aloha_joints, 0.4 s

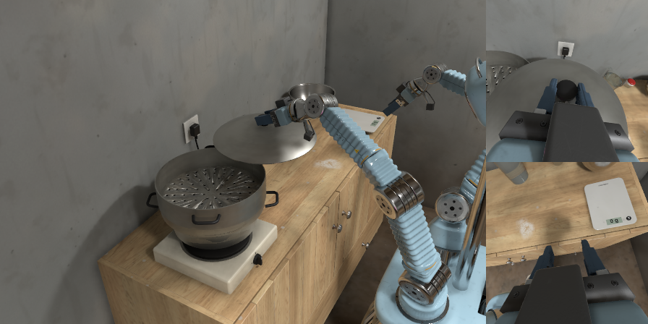R joints -1 -27 -9 102 -16 62 -13, 378 -403 913, 64 0 -77, -1 -100 -1, 56. L joints -13 11 17 66 -41 50 19, 617 158 1072, 90 -12 -42, -13 -99 -1, 39. Torso joints 253. Camera -56 1297 1735, 47 -71 -53, -85 -53 -5
[-0.233, 0.188, 0.300, 1.156, -0.719, 0.868, 0.334, 0.41, -0.025, -0.466, -0.161, 1.777, -0.271, 1.078, -0.232, 0.60, 0.253]

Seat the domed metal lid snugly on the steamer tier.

[-0.083, 0.199, 0.240, 1.040, -0.600, 0.869, 0.182, 0.31, -0.025, -0.466, -0.160, 1.777, -0.272, 1.078, -0.231, 0.60, 0.253]
